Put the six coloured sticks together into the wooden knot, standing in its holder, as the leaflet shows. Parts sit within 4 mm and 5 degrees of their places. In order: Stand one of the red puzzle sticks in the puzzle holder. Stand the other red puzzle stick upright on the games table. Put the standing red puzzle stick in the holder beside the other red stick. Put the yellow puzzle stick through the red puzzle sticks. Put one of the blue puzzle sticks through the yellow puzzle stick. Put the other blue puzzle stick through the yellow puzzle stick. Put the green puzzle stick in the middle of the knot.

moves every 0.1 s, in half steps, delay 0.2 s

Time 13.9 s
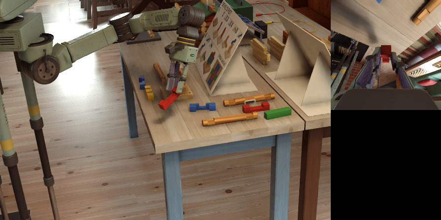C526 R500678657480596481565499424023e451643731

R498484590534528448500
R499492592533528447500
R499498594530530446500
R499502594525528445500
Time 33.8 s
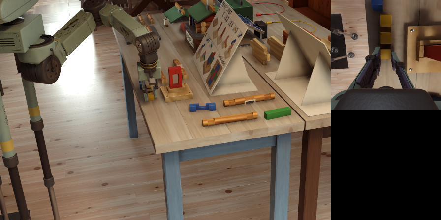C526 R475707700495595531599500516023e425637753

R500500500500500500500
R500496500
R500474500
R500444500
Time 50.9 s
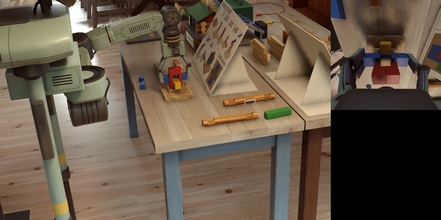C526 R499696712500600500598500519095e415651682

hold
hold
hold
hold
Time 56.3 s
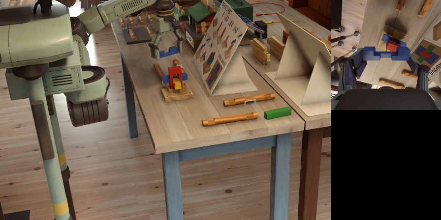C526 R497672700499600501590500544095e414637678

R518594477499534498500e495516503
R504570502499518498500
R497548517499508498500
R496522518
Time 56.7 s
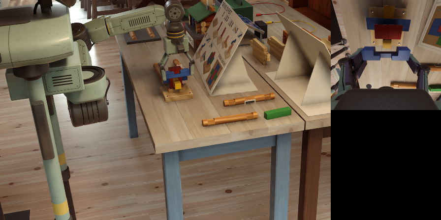C526 R502690695499600500598501520095e414642680

hold
hold
hold
hold
R501498504
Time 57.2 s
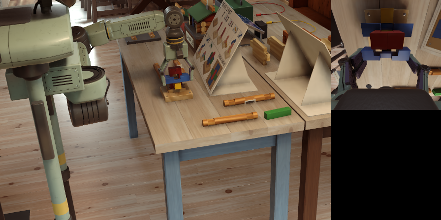C526 R502693697500600500598500520095e414644680

R500498510502500499500
R501498512
R499498513
R499500513
R498502511
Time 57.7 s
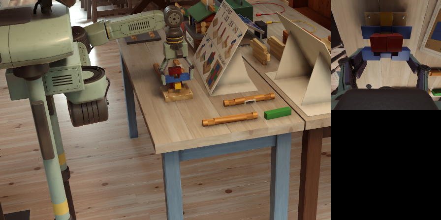C526 R502692699500600500598500520095e414644680

R498502511
R498502511
R498502511
R499504508
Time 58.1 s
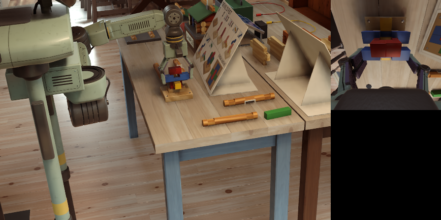C526 R501693701500600500598500520095e414645680

R500506503
R500510500
R500512500
R500512500
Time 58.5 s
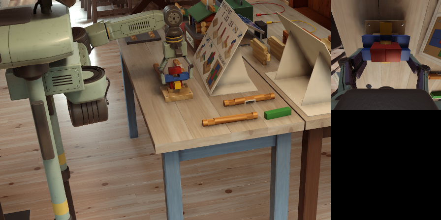C526 R501693703500600501598500520095e414645680

R500510500
R500508500
R500508500500500500511
hold
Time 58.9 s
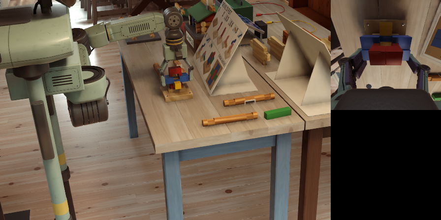C526 R501696703500600500598500520095e414646681

hold
hold
hold
hold
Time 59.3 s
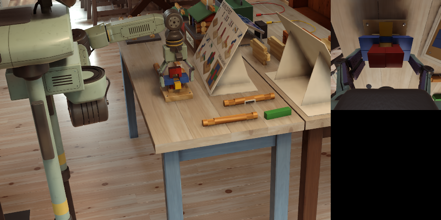C526 R501697703500600500598500520106e414647681

R500476497
R504454492
R518452484500496500500
R538466478500488500500
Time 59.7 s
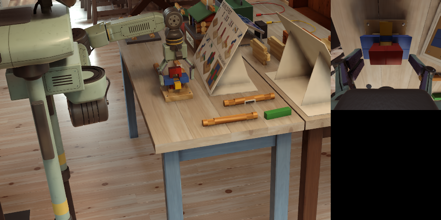C526 R501692702500600501598499520106e414644680

R566478465502478499500
R591484455502466496500
R606490446502456496500
R609494446502450496460
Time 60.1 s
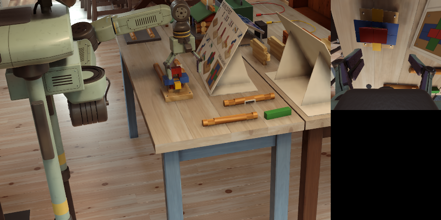C526 R514686695501600502594498534106e425640681

R611494445502446496460
R606496446504444495460
R605498447504442495460
R606500449504440495460
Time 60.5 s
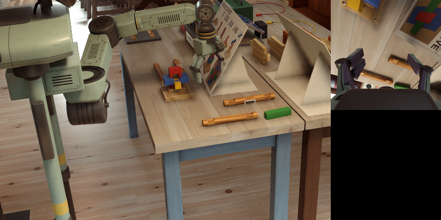C526 R536685684502600504574496567093e445636679

R603502451505440497460
R602504449507440495462
R605504447507440495500
R606508449505442497500
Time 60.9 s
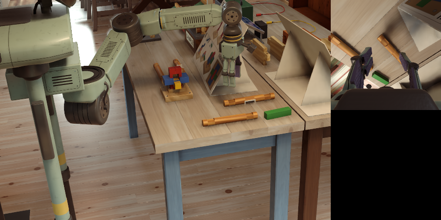C526 R558685674502600508540492591057e467633672

R606512449506444498500
R608518448506444498500
R606524449506450498500
R599528453506456498500
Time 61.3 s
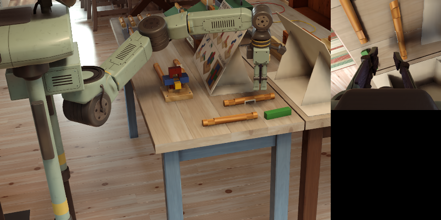C526 R580687663499599512500488599038e491636657

R586534458504466499500
R569536466504474499500
R542540483503486498500
R518542494502494499500
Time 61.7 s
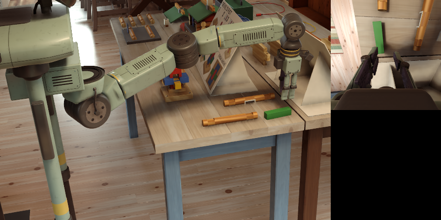C526 R598694654495599513474486596038e512645634

R503534505
R501516502
R500504500
hold
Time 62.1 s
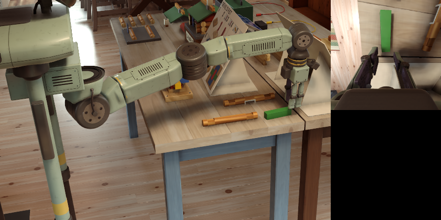C526 R600700653495599514472485595038e515649631

hold
hold
R498516504
R497530507
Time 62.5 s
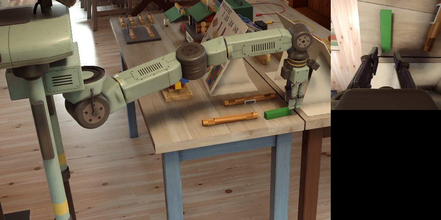C526 R600700653495599514472485595038e515649631

R499536508497500500500
R500530503
R498522501
R500514500500500500478
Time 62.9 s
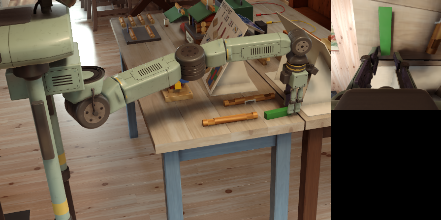C526 R600706655496599513472486595038e513652634

R500506500
R500504500
hold
hold
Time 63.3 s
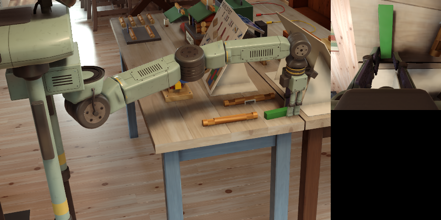C526 R600708655496599513472486595025e513652635

hold
hold
R500500500500500500492
hold
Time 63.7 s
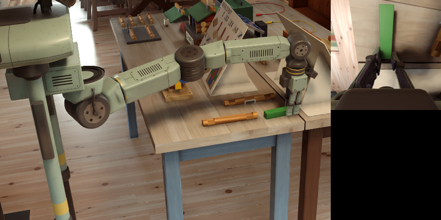C526 R600708655496599513472486595022e513652635

hold
R500476500
R498452501500502500500
R487434502500506500500
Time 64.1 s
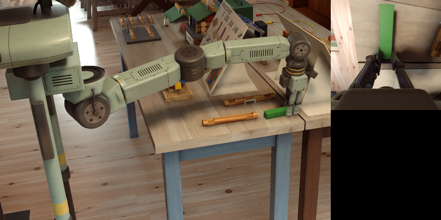C526 R600707655496599513472486595022e513652635

R470436507500514500500
R444438515497526500500
R421442520496538501500
R403452523494546502500
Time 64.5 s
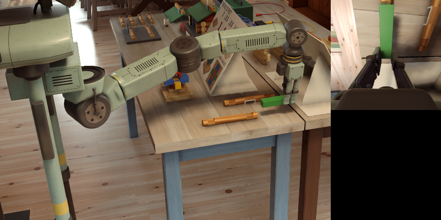C526 R594694656498599514482486597022e506643643

R391460524494554502500
R390472525492558503500
R390480525492562503500
R391488526493564505500
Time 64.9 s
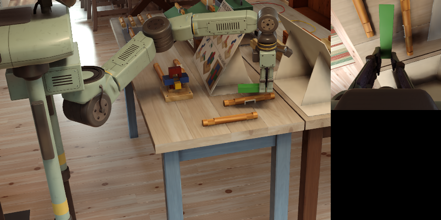C526 R573685661502599511518489598022e482633663

R391494526493566505500
R388498526493566505500
R390500525495564506500
R388502526495564506500
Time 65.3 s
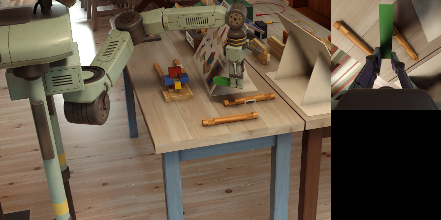C526 R550684665504600506560493580022e459632674

R387504527495564506500
R385506528495560506500
R384508527497556507500
R390512525497548507500
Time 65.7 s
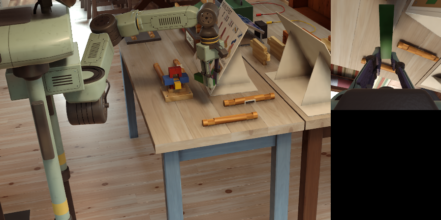C526 R527684671503600502588497547022e437636680

R403516523498538504500
R436520524498522504500
R464524526500512503500
R488518518
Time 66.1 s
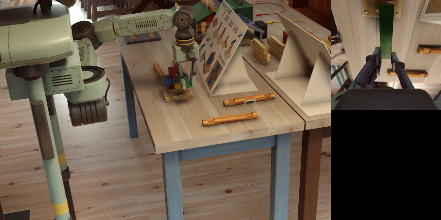C526 R508687675500600501598499521022e419642680

R497510510
hold
R500500500
hold
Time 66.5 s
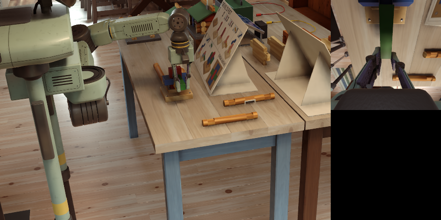C526 R506690678499600501598500520022e417643681

R498502501
R498506504499498498500
R497508507
R499506508
R499502508
R498500511
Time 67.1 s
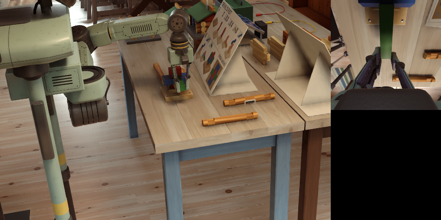C526 R506691679500600500598500520022e416644681

R497500512
R497500512
R498500511
R498500511
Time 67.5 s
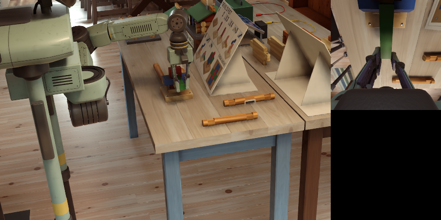C526 R505691681500600500598500520022e416644681

R498500511
R498500511
R498500514
R498500514
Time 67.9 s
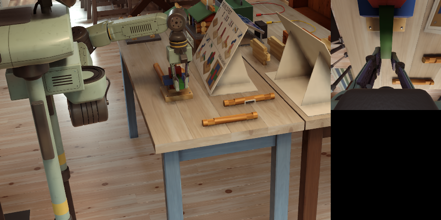C526 R505691683500600500598500520022e416645681

R498500511
R498500511
R498500511
R498500511
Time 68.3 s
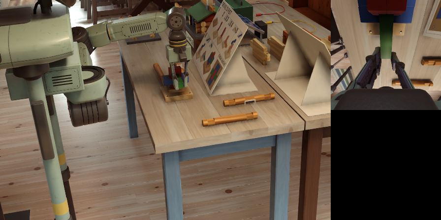C526 R504691686500600500598500520022e415645681

R498500511
R498500511
R498500511
R497500512
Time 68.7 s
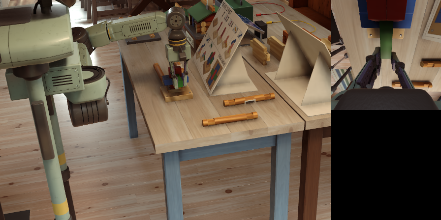C526 R504691688500600500598500520022e415645681

R497500512
R498500511
R498500511
R499500513
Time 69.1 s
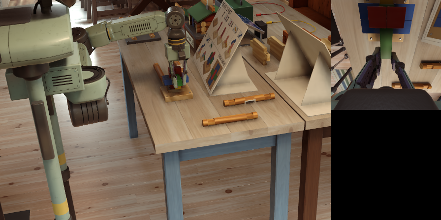C526 R503691691500600500598500520022e415646681

R498500514
R498500511
R498500511
R498500511
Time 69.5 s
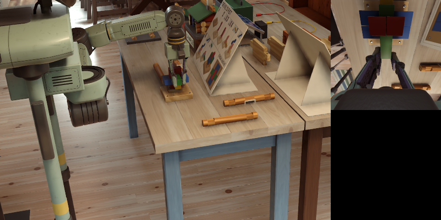C526 R503691693500600500598500520022e415646681

R497500512
R497500512
R498500511
R499500508
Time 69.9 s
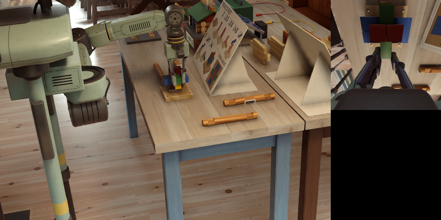C526 R502691696500600500598500520022e414646681

R499500506
hold
R501500502500500500511
hold
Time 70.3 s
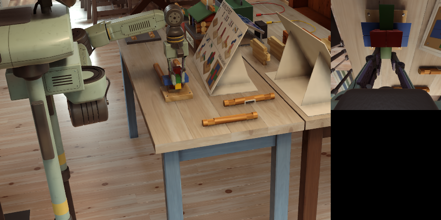C526 R502691697500600500598500520022e415646681

hold
hold
hold
hold
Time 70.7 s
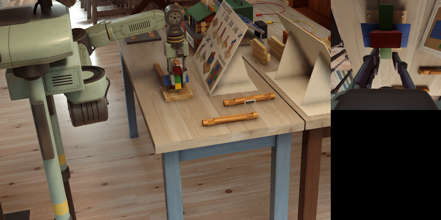C526 R502691697500600500598500520033e415646681

R501482487
R503462476
R505442477
R504432482
